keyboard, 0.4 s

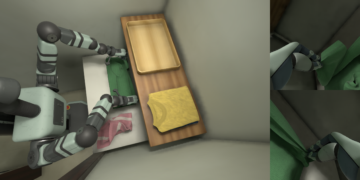R 94 910 231, 33 94 8, 92 -34 20, 0, tips 12 30 105, 19 39 105, 3 40 105, -10 38 102. L 11 845 530, 35 93 8, -91 36 -19, 0, tips 11 -31 106, 19 -39 105, 2 -39 106, -11 -38 102. Base. Camera 965, 9 94 32, 99 -10 0

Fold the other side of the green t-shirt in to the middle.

R> a8 f4 s2 L> a23 f12 s5 j1
